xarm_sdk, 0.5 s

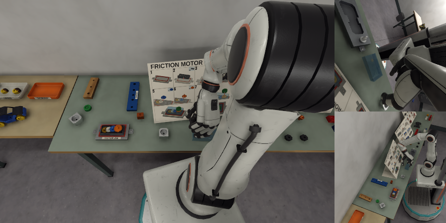R 314 -72 880, 17 44 -88, -97 -5 -22, 45, tips 22 21 175, 22 112 176, 9 62 105, -14 57 94, -30 55 84. Camera 8 136 1523, 53 -15 -83, -28 -96 0
arm.set_servo_cartesian([313.8, -71.9, 880.4, -166.2, 24.7, -81.0])
arm.set_gripper_position(278)
arm.move_thumb(21.6, 21.0, 174.5)
arm.move_index(21.7, 111.6, 175.7)
arm.move_middle(9.0, 62.0, 105.2)
arm.move_ring(-13.8, 57.1, 93.7)
arm.move_little(-30.5, 55.3, 84.2)

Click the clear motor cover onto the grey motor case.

arm.set_servo_cartesian([293.6, -117.0, 856.3, -176.6, 26.9, -102.5])
arm.set_gripper_position(279)
arm.move_thumb(21.1, 20.6, 174.5)
arm.move_index(21.7, 111.5, 175.8)
arm.move_middle(8.8, 61.6, 104.9)
arm.move_ring(-13.9, 57.1, 93.7)
arm.move_little(-29.7, 54.7, 83.6)
